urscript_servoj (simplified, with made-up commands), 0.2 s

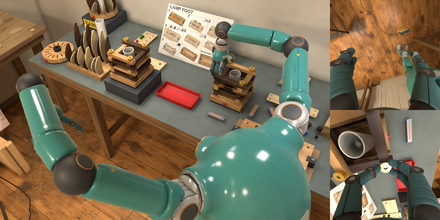R joints 100 75 -80 88 104 -90 -70, 509 -327 184, -1 0 -100, -24 97 0, 15, tips 0 -17 145, 12 15 146, -12 16 146. L joints -7 137 20 77 135 -95 94, 401 457 359, 0 -1 -100, 0 -100 1, 126, tips 0 75 145, 12 -74 147, -12 -74 147. Torso joints 472. Base. Camera -316 449 1112, 60 -34 -73, -53 -84 -5
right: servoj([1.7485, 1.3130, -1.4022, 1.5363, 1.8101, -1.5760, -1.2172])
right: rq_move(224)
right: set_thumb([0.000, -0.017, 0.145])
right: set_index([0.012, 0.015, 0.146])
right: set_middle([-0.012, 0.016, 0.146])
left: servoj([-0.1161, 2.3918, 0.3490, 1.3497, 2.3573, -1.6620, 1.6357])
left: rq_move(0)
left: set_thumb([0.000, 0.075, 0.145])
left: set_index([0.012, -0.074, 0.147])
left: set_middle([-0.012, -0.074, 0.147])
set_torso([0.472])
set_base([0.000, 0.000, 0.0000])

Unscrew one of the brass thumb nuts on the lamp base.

right: servoj([1.7316, 1.3023, -1.3667, 1.5261, 1.7935, -1.5950, -1.7118])
right: rq_move(254)
right: set_thumb([0.000, 0.000, 0.137])
right: set_index([0.012, 0.004, 0.142])
right: set_middle([-0.012, 0.002, 0.141])
left: servoj([-0.1166, 2.3923, 0.3492, 1.3470, 2.3579, -1.6625, 1.6342])
set_base([0.000, 0.000, -0.0002])
